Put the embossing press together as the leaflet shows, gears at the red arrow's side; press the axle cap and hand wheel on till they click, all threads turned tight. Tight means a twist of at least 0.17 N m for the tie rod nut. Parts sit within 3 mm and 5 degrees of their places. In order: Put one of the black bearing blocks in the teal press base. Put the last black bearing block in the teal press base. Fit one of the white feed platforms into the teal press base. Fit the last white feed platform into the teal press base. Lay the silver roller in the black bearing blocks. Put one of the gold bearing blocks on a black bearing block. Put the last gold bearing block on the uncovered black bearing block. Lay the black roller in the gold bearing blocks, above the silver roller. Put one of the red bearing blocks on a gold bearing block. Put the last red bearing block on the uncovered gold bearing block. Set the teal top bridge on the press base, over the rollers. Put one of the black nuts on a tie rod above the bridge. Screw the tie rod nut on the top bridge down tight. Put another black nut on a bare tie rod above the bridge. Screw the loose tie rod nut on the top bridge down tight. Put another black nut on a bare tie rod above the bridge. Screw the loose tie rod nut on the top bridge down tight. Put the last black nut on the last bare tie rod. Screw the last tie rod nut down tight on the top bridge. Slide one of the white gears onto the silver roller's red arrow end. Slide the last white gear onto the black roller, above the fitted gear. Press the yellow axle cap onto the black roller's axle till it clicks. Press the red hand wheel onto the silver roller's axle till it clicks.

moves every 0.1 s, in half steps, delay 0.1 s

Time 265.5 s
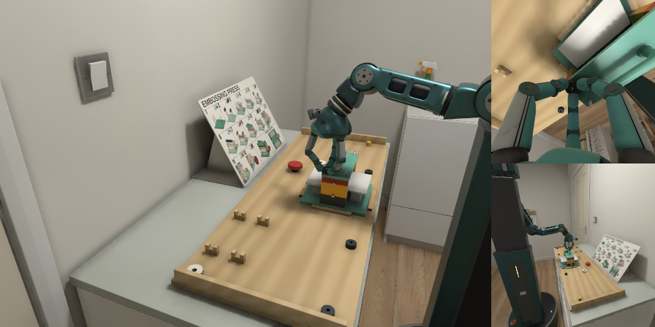C524 R553600455500600500599500488016t500483651i513508651m486508650e624544415

Rt500507497i491495496m509495496
Rt500499500i501500500m499500500
Rt500499500
Rt500499500i501501500m499501500
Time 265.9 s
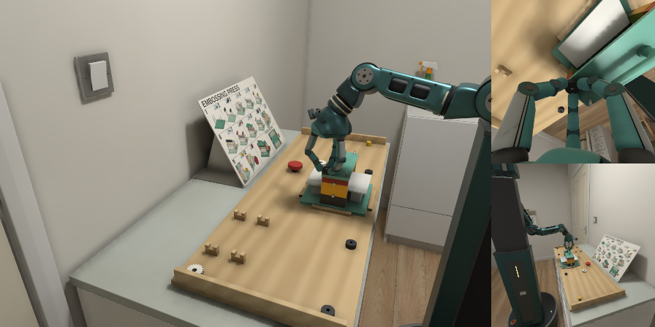C524 R553600455499600500599501488020t500481651i515509651m484509651e624544415

Rt500498500i501501500m499501500
Rt500497500i502501500m498501500
Ri502501499m498501499
Rt500499500
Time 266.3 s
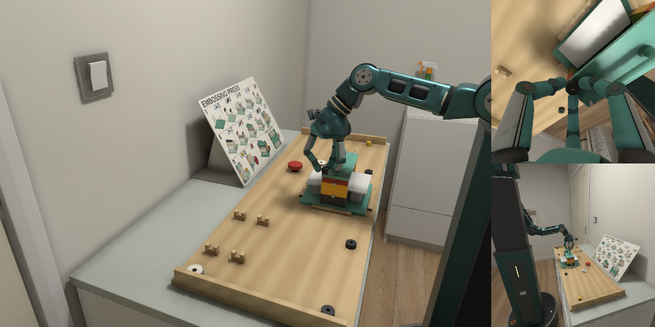C524 R553601455500600500599500488024t500478651i517510651m483510651e624544415

Rt500499500i503502500m498501500
R500500500500498500500t500498500i503502501m498501501
R500500500500486500500t500498501i503502502m497502502
R500500500500472500500t500498501
R500500500500466500500i502501501
